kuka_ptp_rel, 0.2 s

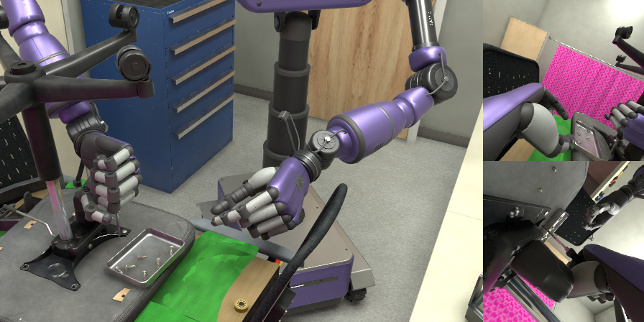R joints -1 87 -51 109 -86 -55 63, 658 -737 908, 87 -49 8, 50 86 -8, 0, tips 61 113 179, 36 73 111, 10 70 112, -17 66 102, -39 65 96. L joints 44 -2 -81 73 -23 -16 133, 657 -432 831, -8 -91 -41, -97 17 -19, 25, tips 26 -46 217, 36 -118 220, 3 -76 130, -18 -71 115, -37 -69 104. Torso joints 507. Camera 1647 -705 1605, -81 26 -52, 29 96 2

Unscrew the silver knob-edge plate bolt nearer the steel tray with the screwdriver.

R: PTP_REL {A1 0.09, A2 0.24, A3 0.11, A4 0.69, A5 0.57, A6 0.11, A7 -0.64}
L: GRIP(25.4)
